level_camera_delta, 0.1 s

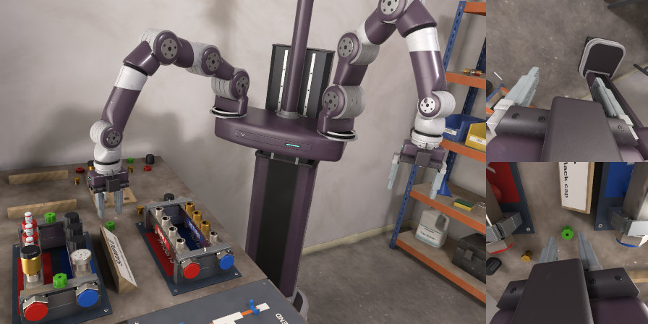R -321 539 915, 1 100 -1, -79 0 -61, 37. L 481 373 879, 0 100 0, -94 0 35, 94. Base. Camera 600, 4 36 93, 100 -10 0

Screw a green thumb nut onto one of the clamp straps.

R500508501500500501500 L500500500500500500500 B500500500
